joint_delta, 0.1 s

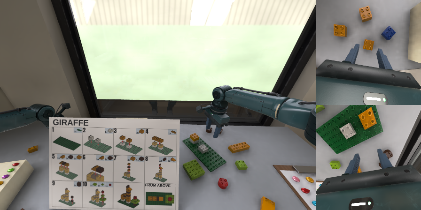R joints 91 28 -105 56 98 -78 -81, 607 -243 813, 1 -1 -100, 95 30 1, 52. L joints 92 63 -110 77 95 -48 -1, 574 427 794, 40 -10 -91, -25 -97 0, 51. Torso joints 302. Base. Camera 119 4 1253, 85 4 -52, 4 -100 0

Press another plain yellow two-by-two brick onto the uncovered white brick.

R500500500499500500499500 L468472504461509524489500 B500500500
